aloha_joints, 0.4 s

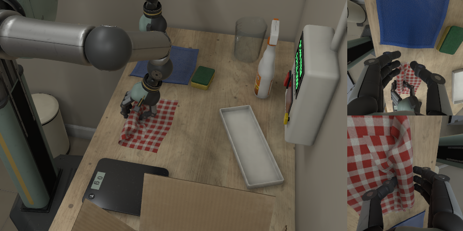R joints 102 23 -126 105 -57 25 0, 397 -105 27, -38 7 -92, -91 17 39, 31, tips 0 -24 144, 23 24 147, 0 25 147, -23 25 147. L joints 114 25 -113 119 -69 13 -9, 444 94 141, 0 0 -100, 98 -18 0, 21, tips 0 20 145, 23 -18 147, 0 -18 146, -23 -18 146. Torso joints 807. Base. Camera 585 -1013 966, -5 69 -72, 100 7 0
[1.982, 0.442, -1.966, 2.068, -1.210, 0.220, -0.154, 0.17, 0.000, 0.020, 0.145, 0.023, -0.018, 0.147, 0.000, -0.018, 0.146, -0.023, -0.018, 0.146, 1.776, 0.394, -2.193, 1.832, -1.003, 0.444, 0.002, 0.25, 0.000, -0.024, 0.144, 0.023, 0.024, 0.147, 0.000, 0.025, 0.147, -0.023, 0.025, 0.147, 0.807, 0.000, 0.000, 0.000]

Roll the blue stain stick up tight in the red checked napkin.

[1.980, 0.441, -1.967, 2.067, -1.209, 0.218, -0.155, 0.17, 0.000, 0.020, 0.145, 0.023, -0.018, 0.147, 0.000, -0.019, 0.146, -0.023, -0.018, 0.146, 1.810, 0.402, -2.197, 2.005, -0.974, 0.190, 0.141, 0.13, 0.000, 0.000, 0.134, 0.023, 0.010, 0.143, 0.000, 0.009, 0.142, -0.023, 0.011, 0.143, 0.808, 0.000, 0.000, 0.000]
